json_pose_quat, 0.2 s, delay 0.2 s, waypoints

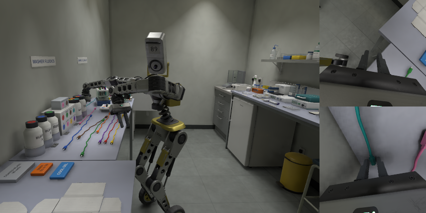R 399 -694 19, 31 11 -94, -83 52 -21, 23. L 409 215 131, 0 57 -82, 100 0 0, 24. Base. Camera 861 1138 489, -58 -78 -24, -81 59 3
{"right": {"position": [0.399, -0.694, 0.019], "rotation": [0.163, -0.488, 0.857, -0.028], "gripper": 0.023}, "left": {"position": [0.409, 0.215, 0.131], "rotation": [0.212, -0.675, -0.674, -0.213], "gripper": 0.024}, "base": [0.000, 0.000, 0.000]}

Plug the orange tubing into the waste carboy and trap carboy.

{"right": {"position": [0.399, -0.694, 0.016], "rotation": [0.162, -0.489, 0.857, -0.029], "gripper": 0.000}, "left": {"position": [0.408, 0.216, 0.131], "gripper": 0.025}}
